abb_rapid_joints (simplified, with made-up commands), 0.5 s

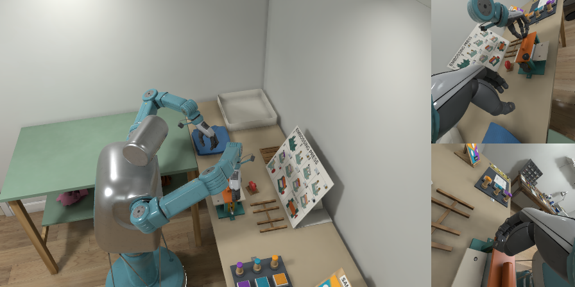R joints 128 -2 -118 73 116 -109 172, 518 -81 116, 1 -1 -100, -32 -95 1, 13, tips 17 32 124, 24 55 124, 6 65 125. L joints 127 75 -91 131 96 -66 19, 447 231 178, 0 0 -100, -77 64 0, 35, tips 15 -22 125, 24 -72 125, 6 -72 125. Torso joints 176. Base. Camera 218 -1193 1423, 14 75 -65, 98 -21 -3
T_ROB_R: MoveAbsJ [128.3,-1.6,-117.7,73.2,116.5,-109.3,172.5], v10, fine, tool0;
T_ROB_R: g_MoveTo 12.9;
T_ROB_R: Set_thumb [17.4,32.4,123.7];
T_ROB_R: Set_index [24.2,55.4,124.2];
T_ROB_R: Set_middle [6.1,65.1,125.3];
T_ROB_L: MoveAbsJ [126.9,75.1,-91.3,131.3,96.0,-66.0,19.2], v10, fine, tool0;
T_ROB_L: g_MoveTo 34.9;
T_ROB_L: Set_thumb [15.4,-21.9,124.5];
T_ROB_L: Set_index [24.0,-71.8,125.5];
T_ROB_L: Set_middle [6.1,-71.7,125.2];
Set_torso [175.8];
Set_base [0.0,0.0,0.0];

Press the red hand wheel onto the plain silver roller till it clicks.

T_ROB_R: MoveAbsJ [128.4,-1.3,-117.4,74.1,117.2,-109.2,173.0], v10, fine, tool0;
T_ROB_R: g_MoveTo 19.8;
T_ROB_R: Set_thumb [17.9,28.3,124.2];
T_ROB_R: Set_index [24.6,59.3,124.4];
T_ROB_R: Set_middle [6.6,68.1,125.8];
T_ROB_L: MoveAbsJ [127.0,75.3,-91.2,131.5,96.1,-66.1,19.3], v10, fine, tool0;
T_ROB_L: Set_thumb [15.9,-21.3,124.9];
T_ROB_L: Set_middle [5.9,-71.4,124.6];
Set_base [0.0,0.1,0.0];
